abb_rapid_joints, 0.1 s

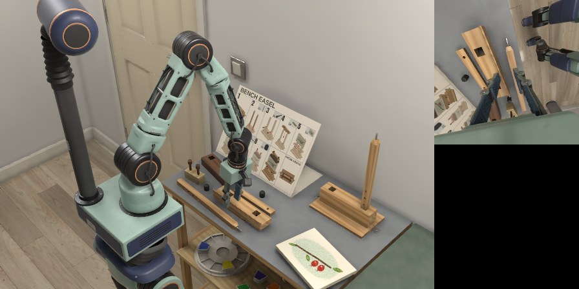R joints 7 30 -11 135 44 23 -145, 352 -49 104, 2 18 -98, -100 5 -1, 38. Torso joints 438. Base. Camera -600 -1084 1350, 53 61 -58, 74 -68 -4
MoveAbsJ [7.3,30.2,-11.0,135.1,43.6,23.2,-145.4], vmax, fine, tool0;
g_MoveTo 37.9;
Set_torso [437.8];
Set_base [0.0,0.0,0.0];

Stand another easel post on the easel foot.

MoveAbsJ [13.9,31.7,-5.2,137.2,48.7,22.3,-152.4], vmax, fine, tool0;
Set_base [-0.2,-0.1,0.0];
